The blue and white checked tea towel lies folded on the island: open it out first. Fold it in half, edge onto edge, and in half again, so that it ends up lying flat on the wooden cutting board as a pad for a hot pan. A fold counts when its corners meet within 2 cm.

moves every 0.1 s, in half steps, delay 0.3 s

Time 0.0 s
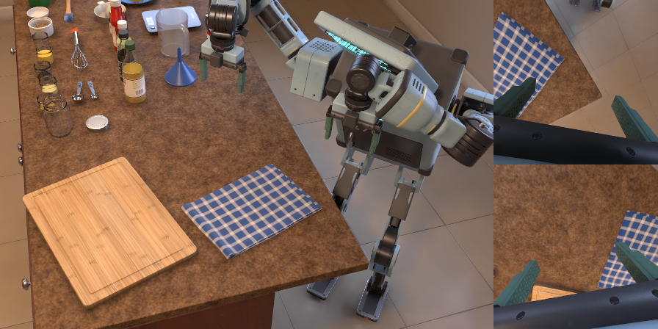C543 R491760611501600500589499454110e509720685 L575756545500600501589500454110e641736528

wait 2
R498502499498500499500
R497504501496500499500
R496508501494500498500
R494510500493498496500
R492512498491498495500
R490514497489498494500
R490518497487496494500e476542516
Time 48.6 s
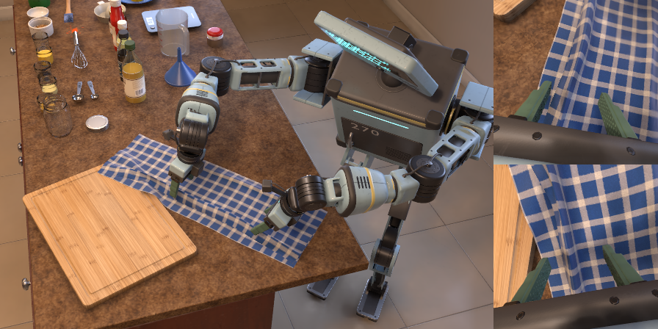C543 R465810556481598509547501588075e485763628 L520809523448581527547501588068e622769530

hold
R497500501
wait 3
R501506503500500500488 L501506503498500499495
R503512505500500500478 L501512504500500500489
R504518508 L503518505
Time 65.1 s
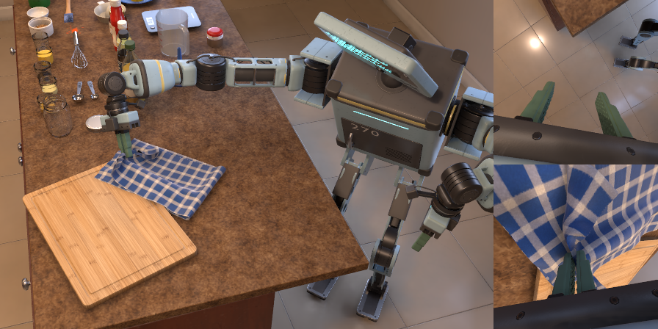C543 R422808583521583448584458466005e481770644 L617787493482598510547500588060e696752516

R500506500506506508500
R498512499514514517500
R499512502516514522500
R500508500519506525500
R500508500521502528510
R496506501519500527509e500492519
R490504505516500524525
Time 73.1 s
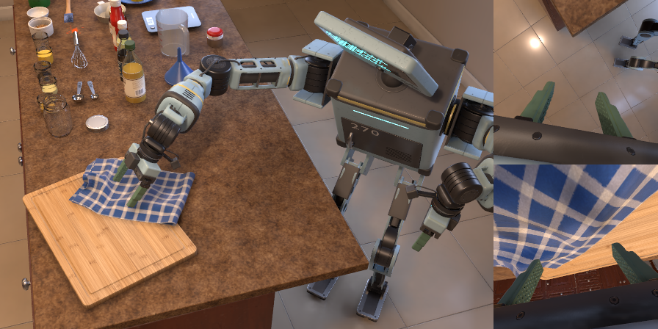C543 R429803540448579469551500414100e484763630 L617787493482598510547500588060e696752516

hold
hold
R494504500500492500500
R484510503498484499500
R479518506498478499500
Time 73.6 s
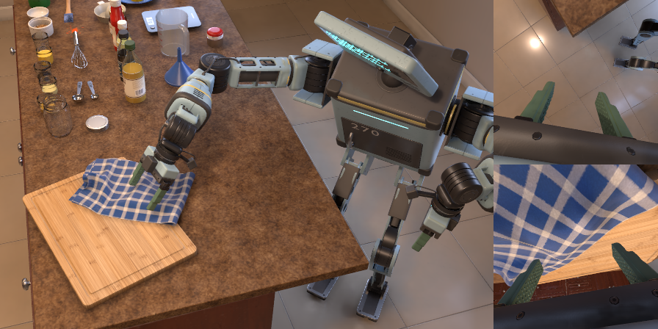C543 R439803538451581467556501417100e484763632 L617787493482598510547500588060e696752516

R482522505499474502500
R489524503499478502500
R496524501499484502500
R500524500e498504508
R500522500
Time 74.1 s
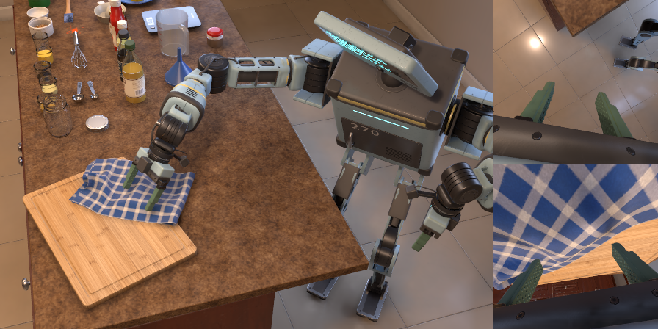C543 R435806539456580459568500427100e482766635 L617787493482598510547500588060e696752516

hold
R498506499
R495506490500504500500
R494504479500510500500
R491504470499516502500
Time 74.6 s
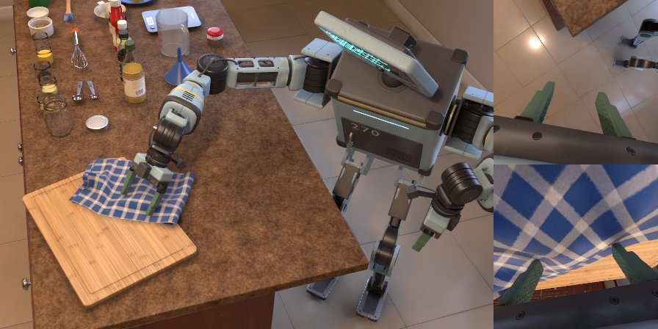C543 R435811539459580456574500432099e482767637 L617787493482598510547500588060e696752516

R491504463499522502500
R491504462499524502500
R491504462499524504500
R491504463499524504500
R491504463499524502500
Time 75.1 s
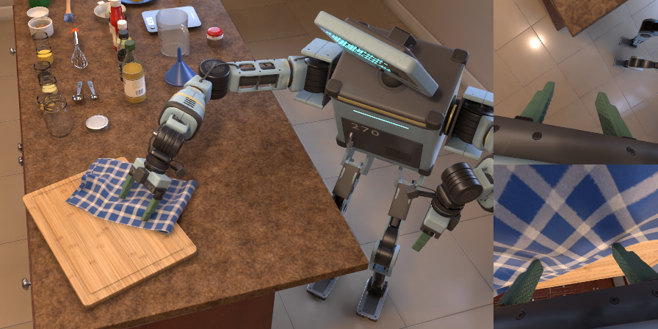C543 R433812533454579460566500425100e484767629 L617787493482598510547500588060e696752516

R493504464499524502500
R494504465499524502500
R495504469499522502500
R497504476499516502500
R500504487501508503500
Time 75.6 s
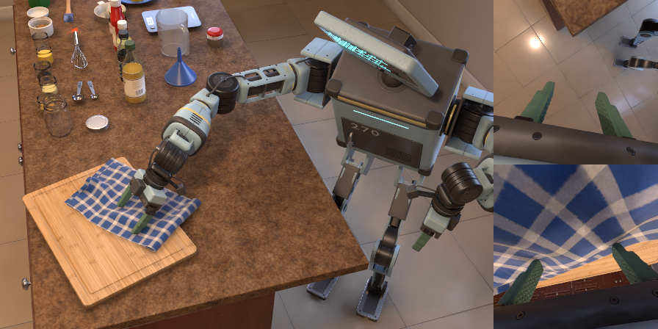C543 R431812523444577470548500412100e491768612 L617787493482598509547500588060e696752516

hold
R501504498500502500500
hold
hold
hold
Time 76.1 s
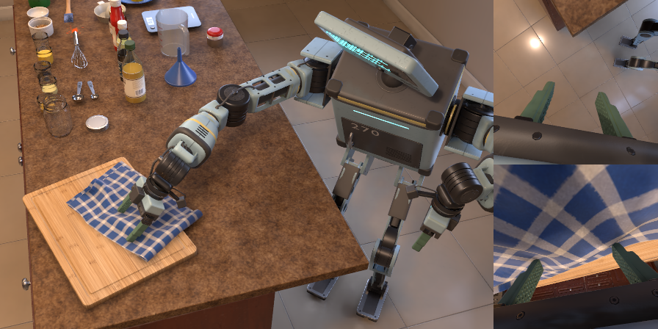C543 R430812518440576476537500407099e498769601 L617787493482598510547500588060e696752516

hold
R503482505
R507462513501496498500
R507460530501484498500e462466561 Le500500500
R513476546503472497500
R515494564504466495500
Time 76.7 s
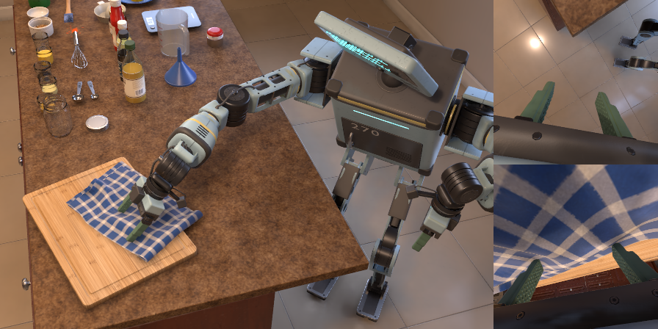C543 R430810519440576476537500407100e498768601 L617787493482598510547500588060e696752516

R519506571504466495500
R517520560502472494500
R513530540501478496500
R507534519501486498500
R502530507
